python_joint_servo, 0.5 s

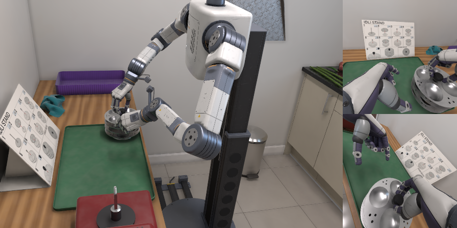R joints 24 56 -64 123 24 -50 37, 402 -159 139, 0 0 -100, 83 55 -1, 26, tips 13 25 124, 24 66 125, 6 67 125, -10 43 56, -22 41 51. L joints 24 39 -79 119 -13 -52 115, 385 -8 147, 7 -64 -77, -99 -11 0, 61, tips 15 5 124, 15 -98 125, 6 -44 74, -10 -41 66, -22 -39 60. Torso joints 878. Base. Camera 466 1201 862, -20 -86 -48, -98 19 6
right.servo_j([0.419, 0.980, -1.113, 2.140, 0.413, -0.878, 0.649])
right.gripper.move(0.026)
right.move_thumb(0.013, 0.025, 0.124)
right.move_index(0.024, 0.066, 0.125)
right.move_middle(0.006, 0.067, 0.125)
right.move_ring(-0.010, 0.043, 0.056)
right.move_little(-0.022, 0.041, 0.051)
left.servo_j([0.422, 0.683, -1.376, 2.084, -0.222, -0.904, 2.007])
left.gripper.move(0.061)
left.move_thumb(0.015, 0.005, 0.124)
left.move_index(0.015, -0.098, 0.125)
left.move_middle(0.006, -0.044, 0.074)
left.move_ring(-0.010, -0.041, 0.066)
left.move_little(-0.022, -0.039, 0.060)
torso.move(0.878)
base.move(0.000, 0.000, 0.000)

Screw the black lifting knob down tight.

right.servo_j([0.224, 0.758, -0.963, 2.194, 0.004, -1.380, 1.194])
right.gripper.move(0.030)
right.move_thumb(0.013, 0.022, 0.124)
right.move_index(0.024, 0.070, 0.125)
right.move_middle(0.006, 0.070, 0.125)
right.move_ring(-0.010, 0.044, 0.056)
right.move_little(-0.021, 0.041, 0.051)
left.servo_j([0.422, 0.681, -1.376, 2.084, -0.224, -0.906, 2.007])
left.move_index(0.015, -0.099, 0.125)
left.move_little(-0.021, -0.039, 0.060)
